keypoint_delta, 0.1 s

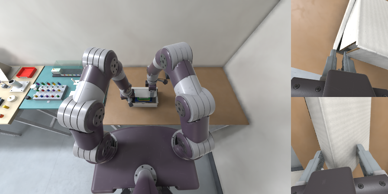R 45 696 446, 0 100 0, -3 0 100, 74. L -122 725 392, -2 99 15, 99 -1 16, 16. Base. Camera 851, 0 87 49, 100 0 0

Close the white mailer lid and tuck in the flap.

R500506498501498502499500492 L478473490500501497500501498 B500500500
